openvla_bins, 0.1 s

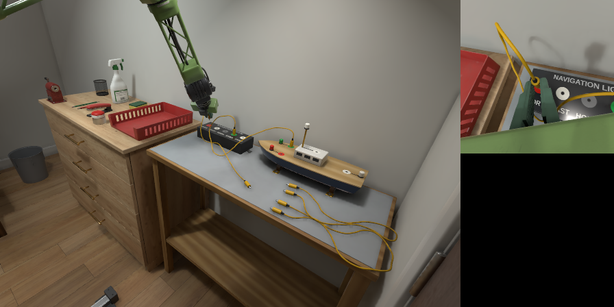R -102 -181 1145, 10 31 95, 98 13 -15, 12. Base. Camera 1345, 6 -88 -48

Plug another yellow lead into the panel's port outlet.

128 130 130 127 128 129 1 128 128 128
